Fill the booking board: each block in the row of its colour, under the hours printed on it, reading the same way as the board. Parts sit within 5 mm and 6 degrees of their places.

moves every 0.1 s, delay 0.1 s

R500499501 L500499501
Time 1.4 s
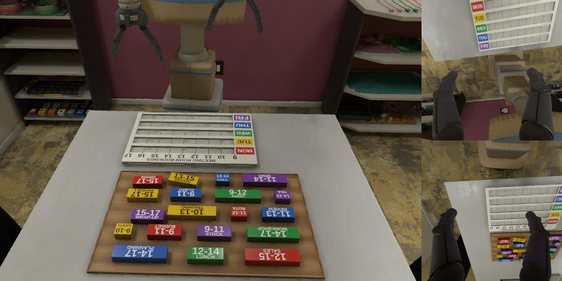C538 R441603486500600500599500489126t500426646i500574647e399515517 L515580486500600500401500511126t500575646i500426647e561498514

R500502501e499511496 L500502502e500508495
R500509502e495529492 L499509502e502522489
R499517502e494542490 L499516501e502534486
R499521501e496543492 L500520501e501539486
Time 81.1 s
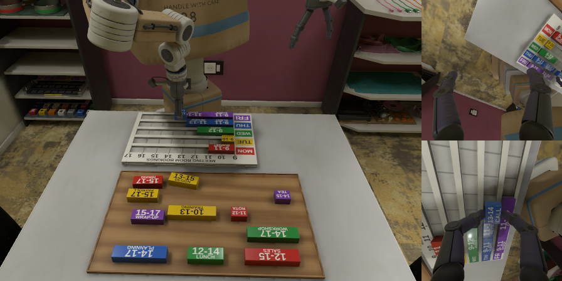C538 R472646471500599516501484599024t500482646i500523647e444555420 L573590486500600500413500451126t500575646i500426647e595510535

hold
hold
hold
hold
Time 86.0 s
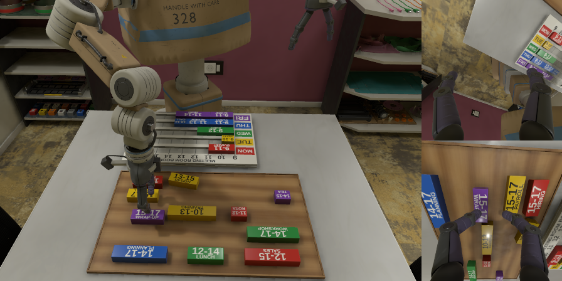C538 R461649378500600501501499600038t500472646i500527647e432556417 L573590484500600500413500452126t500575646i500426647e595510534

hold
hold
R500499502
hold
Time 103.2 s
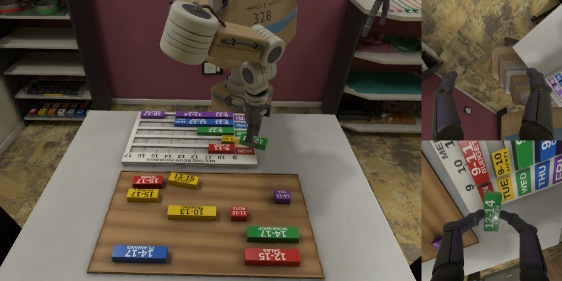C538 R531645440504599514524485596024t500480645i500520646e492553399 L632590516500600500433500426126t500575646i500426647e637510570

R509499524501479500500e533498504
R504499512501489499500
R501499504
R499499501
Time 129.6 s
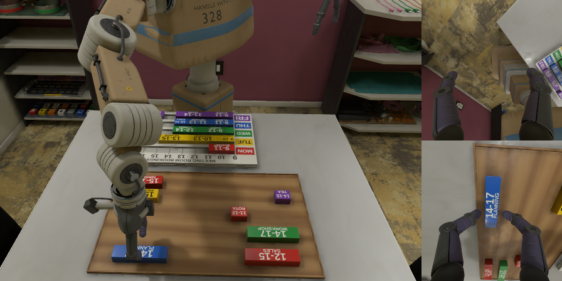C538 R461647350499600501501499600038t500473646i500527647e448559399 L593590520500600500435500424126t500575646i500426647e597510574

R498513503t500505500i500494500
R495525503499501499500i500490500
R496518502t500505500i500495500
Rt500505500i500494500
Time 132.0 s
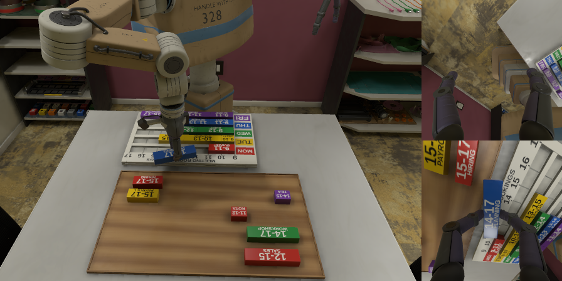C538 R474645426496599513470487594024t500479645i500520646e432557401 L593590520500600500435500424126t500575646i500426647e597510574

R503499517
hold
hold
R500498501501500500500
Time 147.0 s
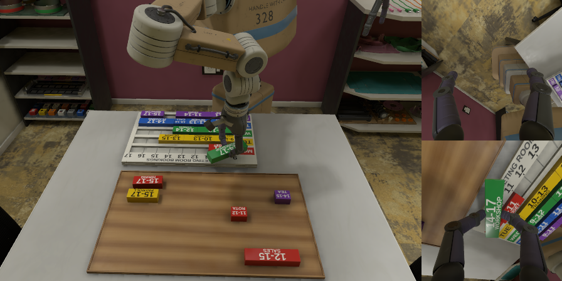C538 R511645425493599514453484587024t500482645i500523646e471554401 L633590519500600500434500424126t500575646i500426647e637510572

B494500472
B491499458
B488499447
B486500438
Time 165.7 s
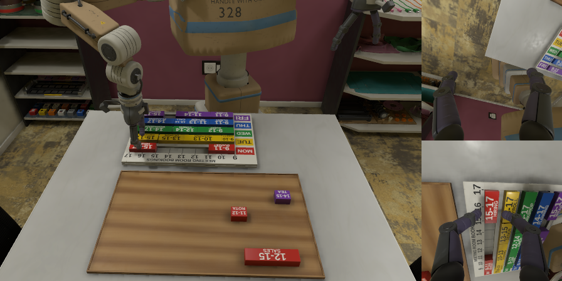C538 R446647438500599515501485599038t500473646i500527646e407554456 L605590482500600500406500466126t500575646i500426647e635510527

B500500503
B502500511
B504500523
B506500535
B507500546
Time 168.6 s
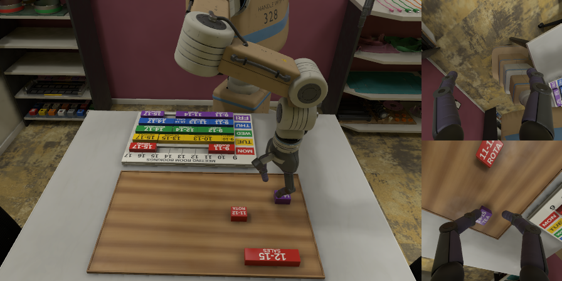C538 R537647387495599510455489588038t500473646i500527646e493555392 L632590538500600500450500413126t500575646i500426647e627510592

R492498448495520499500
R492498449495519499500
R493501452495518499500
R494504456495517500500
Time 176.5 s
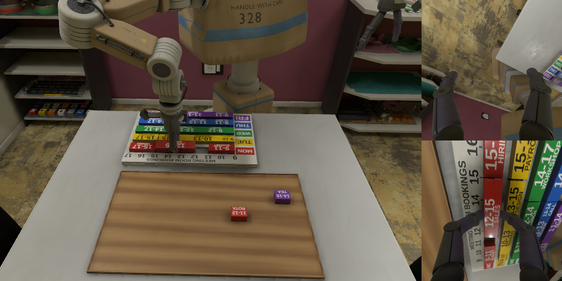C538 R472652438500598517502483598024t500480646i500520647e426558432 L623590484500600500412500452126t500575646i500426647e645510533

R498502502
R499501502
hold
R499499501
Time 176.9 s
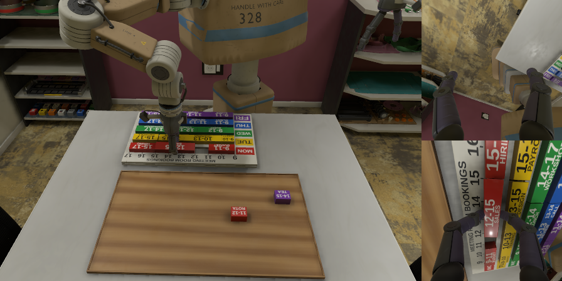C538 R472653438500599517502483599024t500480646i500520647e426559432 L623590484500600500412500452126t500575646i500426647e645510533

hold
Rt500514495i500478492
Rt500505499i500492498
Rt500499500i500501500
Rt500497500i500503500
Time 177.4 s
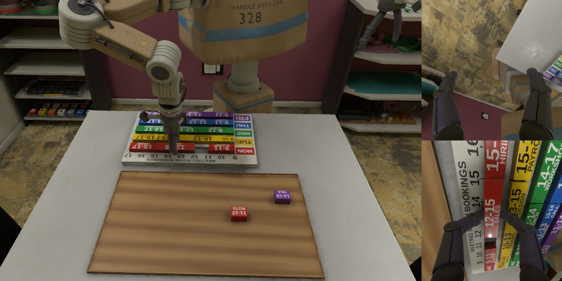C538 R472653438500599517502483599027t500479646i500523647e426559432 L623590484500600500412500452126t500575646i500426647e645510533

Rt500495500i500504500
Rt500493500i500505499
Rt500492500
Rt500492500i500502499
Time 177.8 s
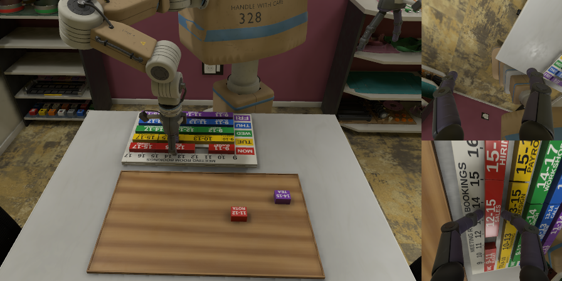C538 R471653438500599517502483599035t500475645i500526647e426559432 L623590484500600500412500452126t500575646i500426647e645510533

R500497501i500501500
R500489500t500495501
R502481498t500500501
R507485491499500500500t500503500
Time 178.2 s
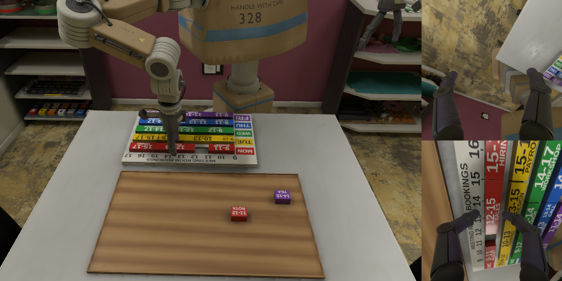C538 R471649437500599517502483599042t500469646i500527646e425557433 L623590484500600500412500452126t500575646i500426647e645510533

R514493482498500501500
R522496471498500501500
R529494463497500500500t500501500
R533495457496500500500e538492478
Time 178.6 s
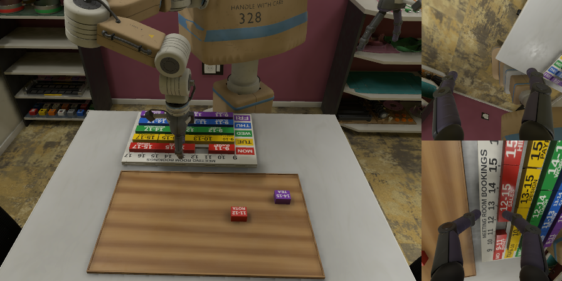C538 R480647425499599514502486599039t500472646i500527646e434556426 L623590484500600500412500452126t500575646i500426647e645510533

R535497453495500500500
R535498452495500500500
R535499453495500500500
R535498453495500500500
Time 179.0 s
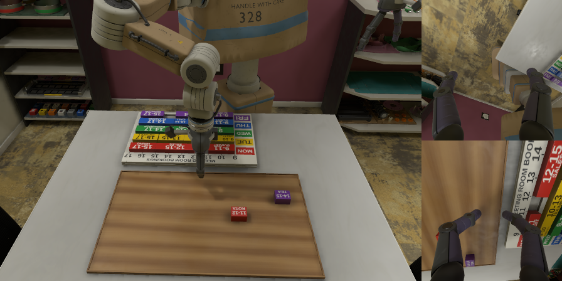C538 R498647402499600508502492600039t500472646i500527646e453554419 L623590484500600500412500452126t500575646i500426647e646509533

R534499454495500500500
R533501456495500500500
R530504459495500500500
R524506467495500500500
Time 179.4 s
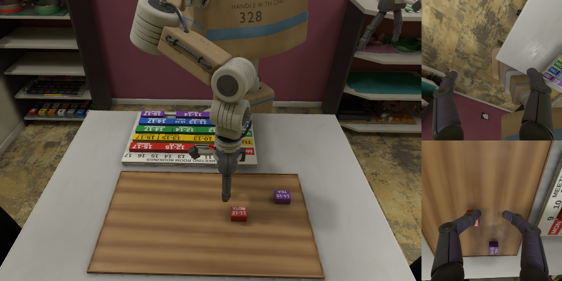C538 R511648385499600503502497600039t500472646i500527646e476556416 L623590484500600500412500452126t500575646i500426647e646509533

R516506477
R508502488
hold
hold
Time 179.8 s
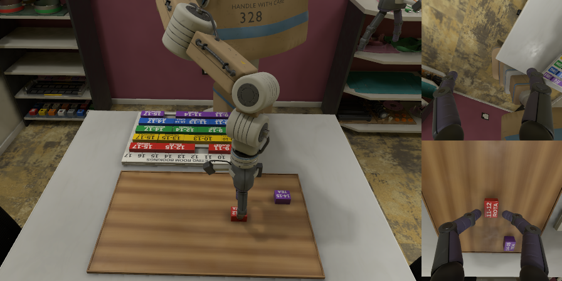C538 R516649378499600501502499600039t500472646i500527646e486558418 L623590484500600500412500452126t500575646i500426647e646509533

R498499501499500500500
R499501501t500505500i500494500
R499510502499499499500t500502500i500497500
R499517503t500507498i500489497
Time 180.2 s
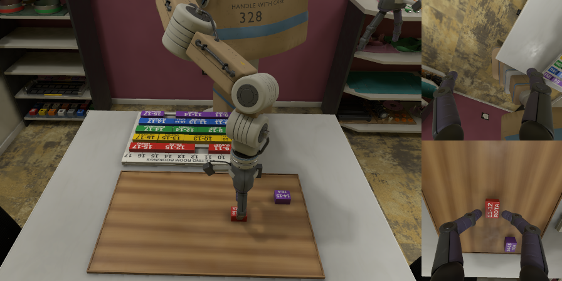C538 R516652378500600500501500600033t500475646i500524646e486560418 L623590484500600500412500452126t500575646i500426647e646509533

R499512502t500504500i500495500
hold
Rt500503499i500495499
R499497502t500509496i500485494
R499487502t500515494i500476490
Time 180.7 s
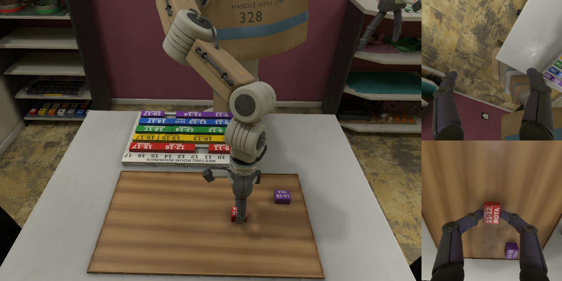C538 R516655378500600500501500600026t500478645i500520646e486562418 L623590484500600500412500452126t500575646i500426647e646509533

R499477504
R495477513t500516495i500477491
R490481525502500500500e473484496
R484487538503500500500e464488497
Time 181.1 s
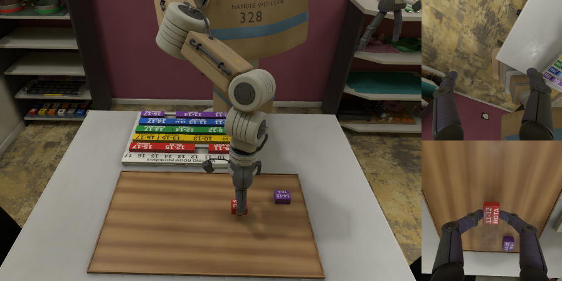C538 R515647381500600499501501600024t500479645i500519645e477555417 L623590484500600500412500452126t500575646i500426647e646510533

R480491549504500500500t500516494e459493499
R478494556505500500500e461492503
R477497560506500500500e465493506
R477499560506501500500e468498506
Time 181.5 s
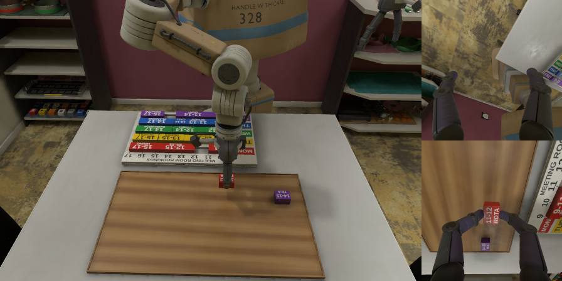C538 R505644405500600505501495600024t500479645i500520646e459551417 L623590484500600500412500452126t500575646i500426647e645510533

R476500561506501500500e469503508
R477502558506500500500e474505507
R479505553506500500500
R483504542
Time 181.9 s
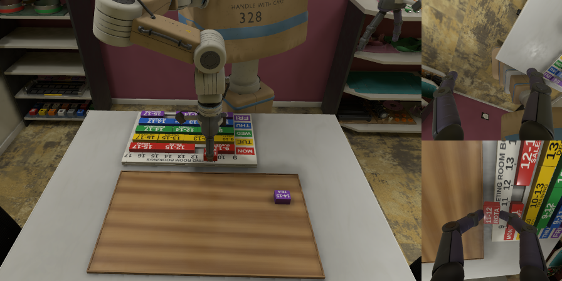C538 R496645427501599511502489599024t500479645i500520646e446553421 L623590484500600500412500452126t500575646i500426647e646510533

R488502531503500500500
R494500517
R498499506
R500499502501500501500
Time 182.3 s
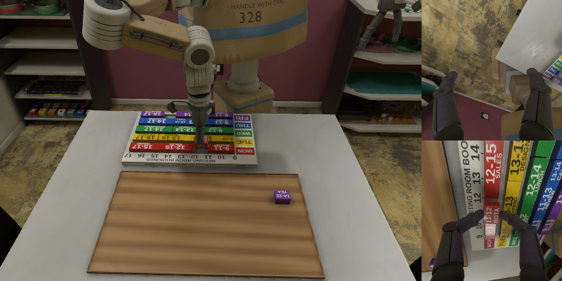C538 R491646438501599514502486599024t500479645i500520646e443554422 L623590484500600500412500452126t500575646i500426647e646510533

R500499501
hold
hold
hold
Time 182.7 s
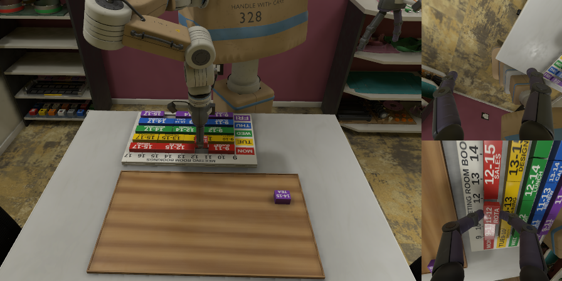C538 R491646438500599515502485599024t500479645i500520646e443554422 L623590484500600500412500452126t500575646i500426647e646510533

hold
R499499501
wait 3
R501499502
R501501502500501500500
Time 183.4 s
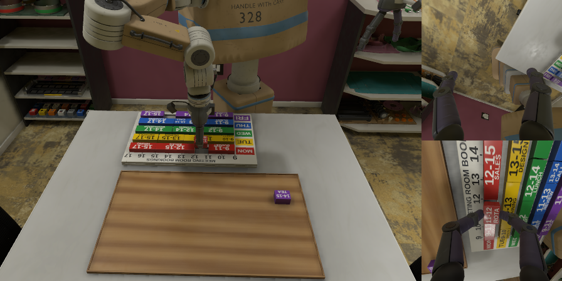C538 R491646438500599515502485599024t500479645i500520646e443555422 L623590484500600500412500452126t500575646i500426647e646510533

R501504501
R500506501
R500507501
R500507501
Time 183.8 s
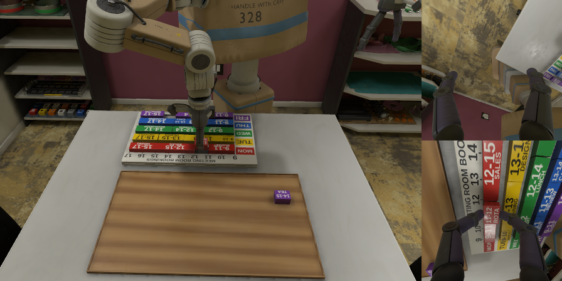C538 R491649438500599515503485599024t500479645i500520646e444556422 L623590484500600500412500452126t500575646i500426647e646510533

R500506501
R500505501
R500503500
R500501500
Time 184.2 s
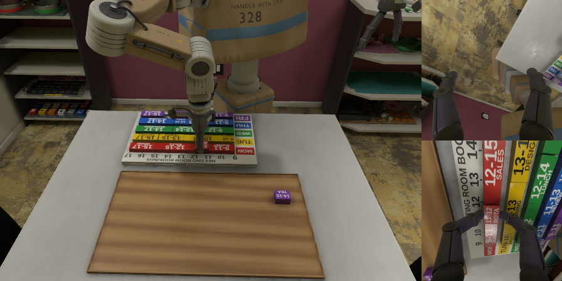C538 R491652437500599515503485599024t500479645i500520646e444558421 L623590484500600500412500452126t500575646i500426647e646510533

R500502500
R500502501
R500501501
hold
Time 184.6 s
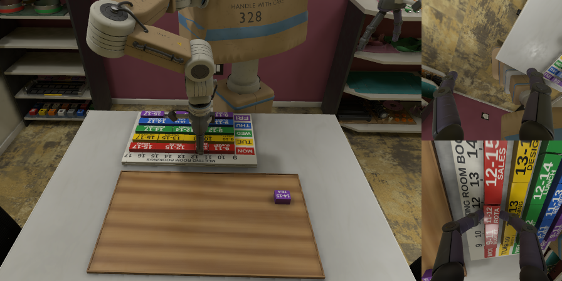C538 R491653438500599515502485599024t500479645i500520646e445559421 L623590484500600500412500452126t500575646i500426647e646510533

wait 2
Rt500508498i500488496
Rt500501500i500499500
Rt500498500i500502500
Rt500496500i500504500
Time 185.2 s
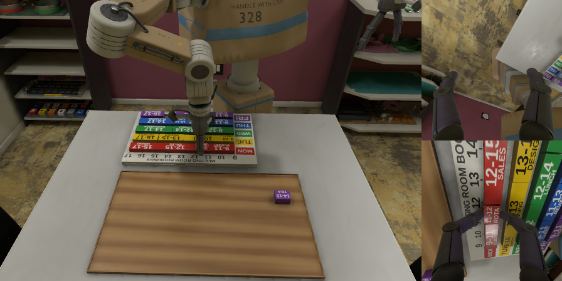C538 R491653437500599515503485599027t500478646i500521646e445559421 L623590484500600500412500452126t500575646i500426647e646510533

hold
hold
Ri500502500
Ri500501500
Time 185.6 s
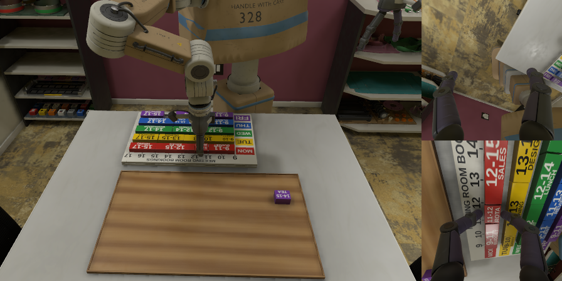C538 R491653437500599515503485599033t500475646i500524646e445559421 L623590484500600500412500452126t500575646i500426647e646510533

R500493501
R500483500
R505481496t500499500i500501500
R513490490
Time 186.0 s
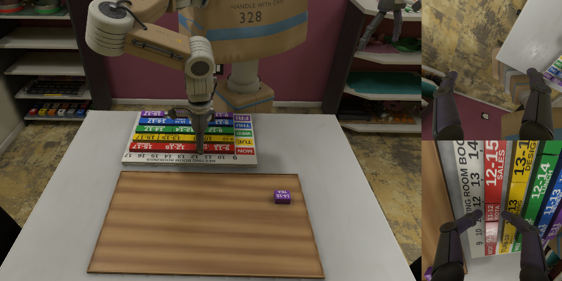C538 R491649437501599515503485599034t500474646i500525646e444556421 L623590484500600500412500452126t500575646i500426647e646510533

R522496482499500501500t500498500e526494490
R531495474497500500500i500501500e533492488
R537494469496499500500
R541496467496499500500
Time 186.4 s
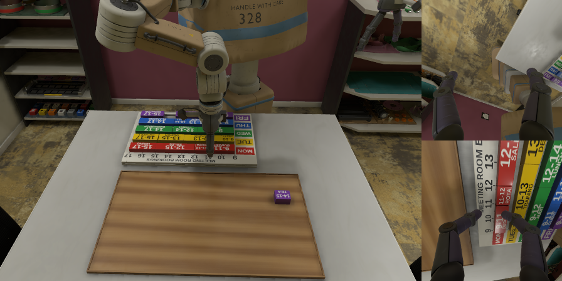C538 R503647427500599512502488599037t500473646i500526646e457553418 L623590484500600500412500452126t500575646i500426647e645510533

R543498465496500500500
R544498464496500500500
R543499464496500500500
R543499464495500500500
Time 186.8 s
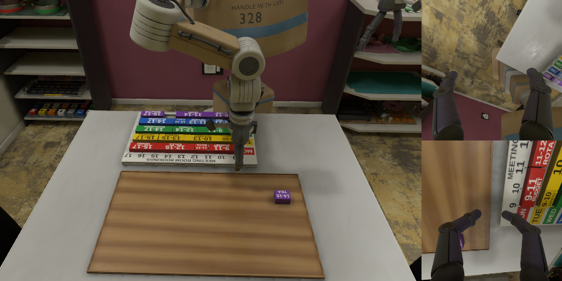C538 R522646412499600508502492600038t500472646i500526646e478553417 L623590484500600500412500452126t500575646i500426647e645510533

R542500465495500499500
R539503467495500499500
R532506472496500500500
R525506479497500500500
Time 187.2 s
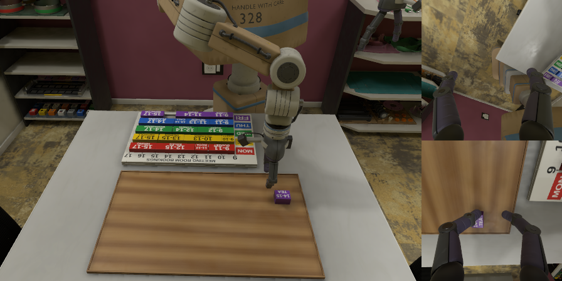C538 R540648397500600503502497600038t500472646i500526646e500556422 L623590484500600500412500452126t500575646i500426647e645510533

R516504486497499500500
hold
hold
R498499501
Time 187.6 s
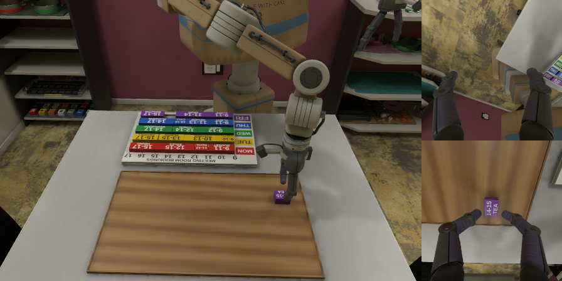C538 R546649392499600501501499600038t500472646i500526646e509559427 L623590484500600500412500452126t500575646i500426647e645510533

R498499501
hold
hold
hold
R496499503
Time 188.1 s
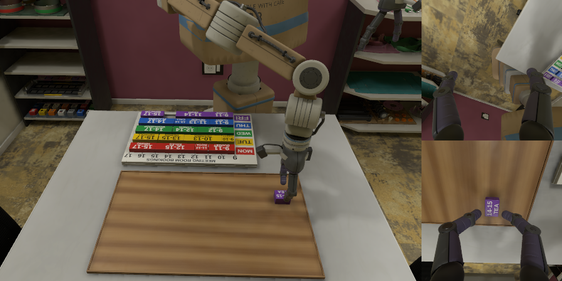C538 R546650392499600500501500600038t500472646i500526646e509559427 L623590484500600500412500452126t500575646i500426647e645510533

hold
hold
hold
R498508502500500499500t500509500i500491500
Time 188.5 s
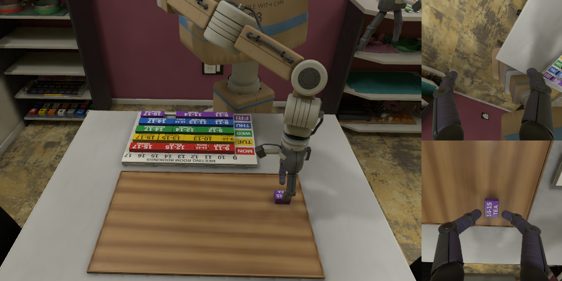C538 R545650392499600500501500600038t500472646i500526646e508559426 L623590484500600500412500452126t500575646i500426647e645510533

R498517502t500502500i500497500
R497513501t500507498i500488497
Rt500504500i500496500
Rt500506499i500493498
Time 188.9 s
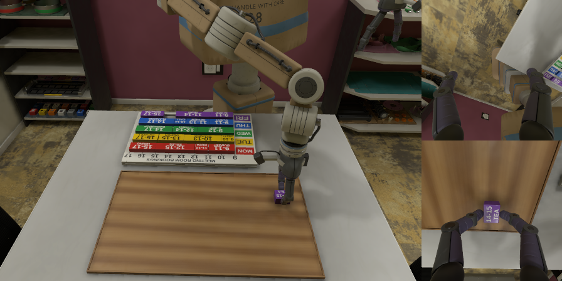C538 R545655392500600500501500600027t500477645i500521646e508563427 L623590484500600500412500452126t500575646i500426647e645510533

R498497502t500512497i500484495
R498488502t500517493i500475489
R498477503
R496477513499498500500t500517494i500475490
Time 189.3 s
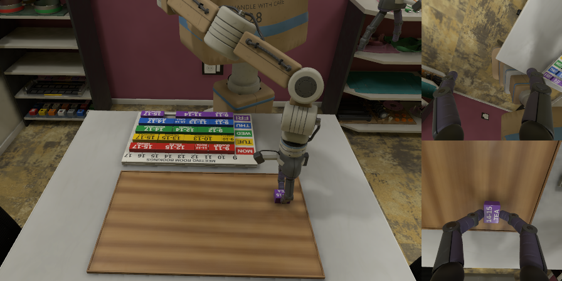C538 R545650392500600500501500600024t500479645i500520646e506559425 L623590484500600500412500452126t500575646i500426647e645510533

R492482525498496500500e473480487
R489487537497494500500
R487491546497493500500
R487494553497491499500
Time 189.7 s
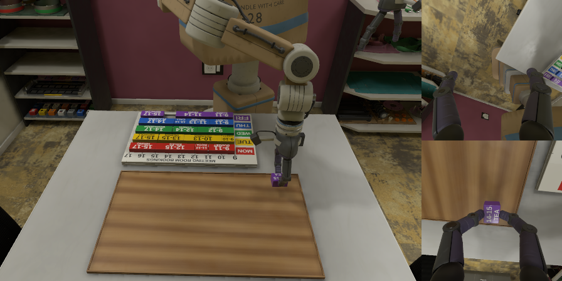C538 R541644406501600495493505600024t500479646i500520646e493552420 L623590484500600500412500452126t500575646i500426647e645510533

R486498557497490499500
R485499559497490500500e498492500 Le499500498
R485500559497491500500e510489504
R485503556497491500500
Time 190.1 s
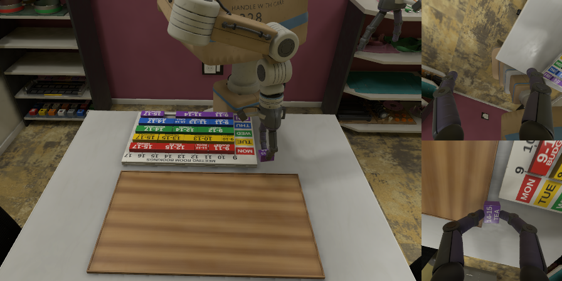C538 R535644430504599489479512597024t500479646i500520646e490549419 L623590484500600500412500452126t500575646i500426647e645510533

R486505552497491500500e524501507
R489503541498493500500e527494510
R492499529499496500500
R495498516500498500500
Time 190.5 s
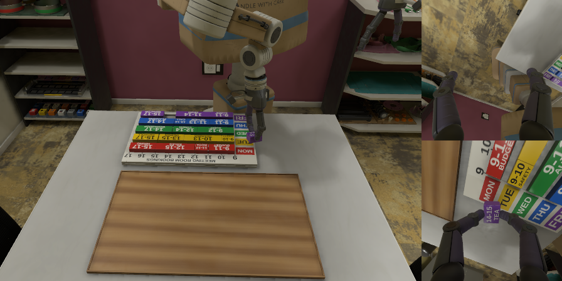C538 R530646447506599485470516594024t500479646i500520646e500548423 L623590484500600500412500452126t500575646i500426647e645510533

R497498506
hold
hold
hold
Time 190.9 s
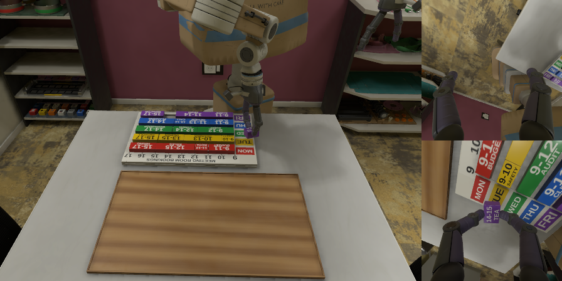C538 R529645449506599485469516594024t500479646i500520646e501547423 L623590484500600500412500452126t500575646i500426647e645510533

hold
R500499501
R501499500
hold
hold
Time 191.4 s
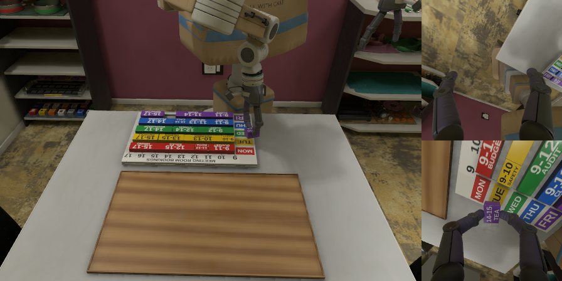C538 R530645449506599485469516594024t500479646i500520646e501547423 L623590484500600500412500452126t500575646i500426647e645510533

hold
B497498496
B489492486
B477485473
B466478461
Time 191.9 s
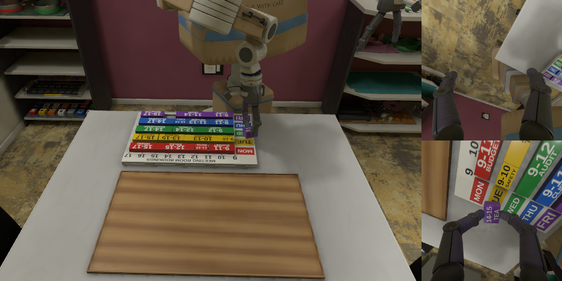C538 R522645452505599485473515595024t500479646i500520646e491547427 L617590482499600500411500455126t500575646i500426647e640510531

B458473452
B452470445
B448469441
B452471445
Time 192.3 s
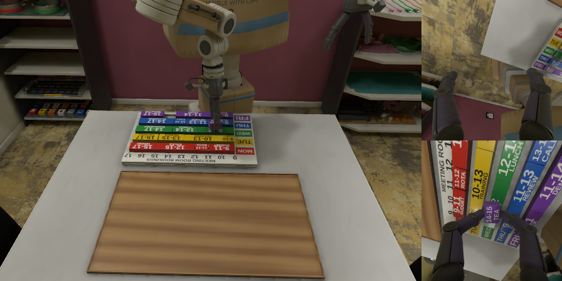C538 R488645467503599484489516598024t500479646i500520646e455547447 L586589482500600500404500470126t500575646i500426647e619510526

B456473450
B463477458
B475483471
B487491484
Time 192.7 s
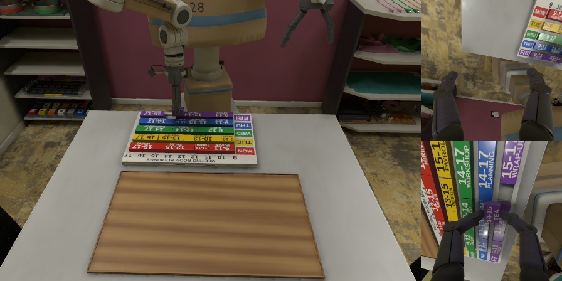C538 R466645481501599484500516599024t500479646i500520646e429548467 L565589485500600500402500482126t500575646i500426647e601510524

hold
R503499500
hold
hold
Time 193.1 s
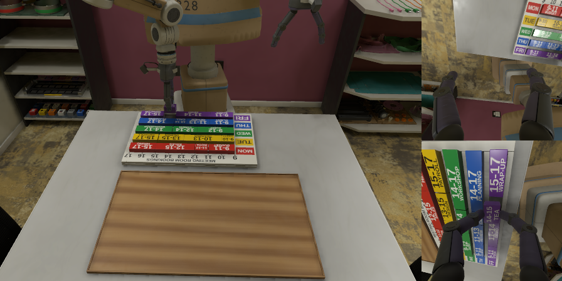C538 R464645482500599485502515599024t500479646i500520646e428548468 L564590484500600500401500484126t500575646i500426647e600510524

hold
hold
hold
hold
